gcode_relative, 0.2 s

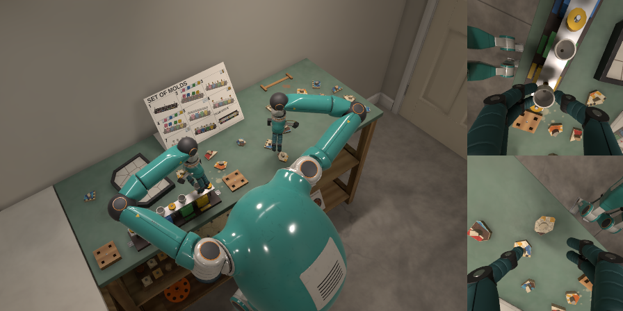R 287 -390 109, 0 -1 -100, -51 86 0, 67, tips 0 -43 145, 12 42 147, -12 42 147. L 389 7 126, 0 0 -100, 100 9 0, 24, tips 0 21 145, 12 -20 146, -12 -20 146. Base. Camera -374 516 1354, 47 -45 -76, -75 -66 -7

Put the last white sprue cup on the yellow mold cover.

T1 G91 G1 X0.0 Y0.0 Z0.0 A0.0 B0.0 C0.0 S68.1
T2 G91 G1 X1.2 Y-0.4 Z-4.1 A0.2 B0.7 C0.0 S9.1
